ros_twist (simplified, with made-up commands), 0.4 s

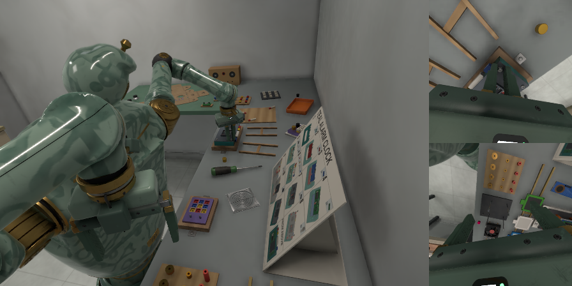R 346 -182 1081, -1 0 -100, 82 57 -1, 110. L 237 519 859, -1 1 -100, -79 -61 0, 14. Base. Camera 598 -350 1404, -39 76 -51, 91 39 -12

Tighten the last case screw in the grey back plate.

right_twist: {linear: {x: 0.000, y: 0.000, z: 0.000}, angular: {x: 0.00, y: 0.00, z: 0.00}}
right_gripper: {position: 0.110}
left_twist: {linear: {x: 0.000, y: 0.000, z: -0.003}, angular: {x: 0.00, y: 0.00, z: 0.00}}
left_gripper: {position: 0.000}
cmd_vel: {linear: {x: 0.000, y: 0.000}, angular: {z: 0.000}}
